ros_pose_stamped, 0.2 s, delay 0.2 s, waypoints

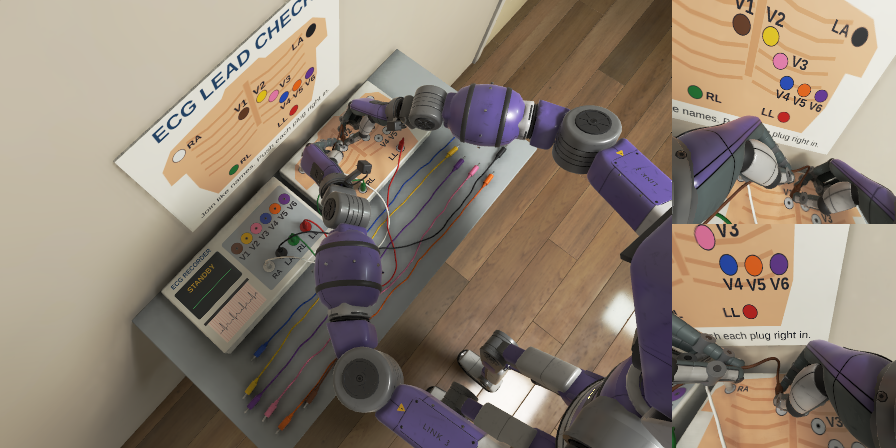R 719 -145 83, 14 56 -82, 97 -24 0, 0, tips 16 39 124, 16 60 125, 7 45 63, -10 43 56. L 707 -92 149, 21 -76 -62, -97 -26 0, 0, tips 15 -39 125, 17 -51 126, 6 -45 62, -10 -43 55. Base. Camera 401 243 1054, 20 -21 -96, -75 -66 -1
right_pose: {position: {x: 0.7188, y: -0.1450, z: 0.0831}, orientation: {x: -0.749, y: -0.590, z: -0.238, w: 0.186}}
right_gripper: {position: 0.0000}
right_thumb: {thumb_x: 0.0158, thumb_y: 0.0385, thumb_z: 0.1239}
right_index: {index_x: 0.0161, index_y: 0.0596, index_z: 0.1251}
right_middle: {middle_x: 0.0068, middle_y: 0.0447, middle_z: 0.0630}
right_ring: {ring_x: -0.0102, ring_y: 0.0431, ring_z: 0.0555}
left_pose: {position: {x: 0.7072, y: -0.0916, z: 0.1493}, orientation: {x: 0.714, y: -0.546, z: 0.348, w: 0.267}}
left_gripper: {position: 0.0000}
left_thumb: {thumb_x: 0.0151, thumb_y: -0.0389, thumb_z: 0.1253}
left_index: {index_x: 0.0166, index_y: -0.0513, index_z: 0.1255}
left_middle: {middle_x: 0.0065, middle_y: -0.0450, middle_z: 0.0624}
left_ring: {ring_x: -0.0099, ring_y: -0.0430, ring_z: 0.0554}
base: {forward: 0.0000, left: 0.0000, turn_left: 0.000}

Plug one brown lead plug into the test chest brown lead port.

right_pose: {position: {x: 0.7185, y: -0.1460, z: 0.0678}, orientation: {x: -0.749, y: -0.589, z: -0.238, w: 0.187}}
right_gripper: {position: 0.0001}
right_thumb: {thumb_x: 0.0181, thumb_y: 0.0546, thumb_z: 0.1178}
right_index: {index_x: 0.0180, index_y: 0.0447, index_z: 0.1195}
right_middle: {middle_x: 0.0066, middle_y: 0.0436, middle_z: 0.0642}
right_ring: {ring_x: -0.0102, ring_y: 0.0428, ring_z: 0.0558}
left_pose: {position: {x: 0.7073, y: -0.0915, z: 0.1502}, orientation: {x: 0.714, y: -0.546, z: 0.348, w: 0.267}}
left_thumb: {thumb_x: 0.0169, thumb_y: -0.0600, thumb_z: 0.1172}
left_index: {index_x: 0.0203, index_y: -0.0325, index_z: 0.1179}
left_middle: {middle_x: 0.0065, middle_y: -0.0450, middle_z: 0.0632}
left_ring: {ring_x: -0.0099, ring_y: -0.0423, ring_z: 0.0560}
base: {forward: -0.0001, left: 0.0001, turn_left: 0.000}
